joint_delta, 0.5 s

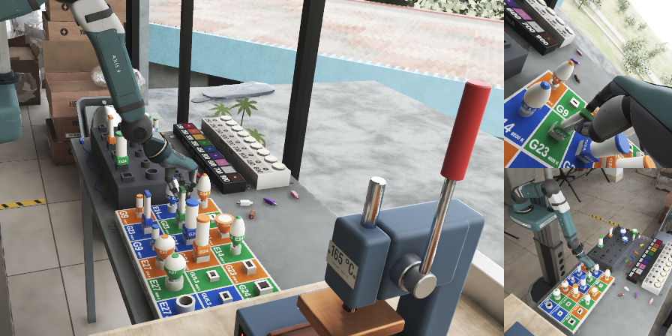R joints -88 60 103 -23 -1, 68 579 134, 1 6 -100, 3 100 6, 5, tips 16 33 124, 16 60 125, 7 45 63. Torso joints 937. Base. Camera 1202 170 787, -80 43 -42, 43 90 10

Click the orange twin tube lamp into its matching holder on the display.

R490363594549504510t499494501i500507500m500499511 B500500500
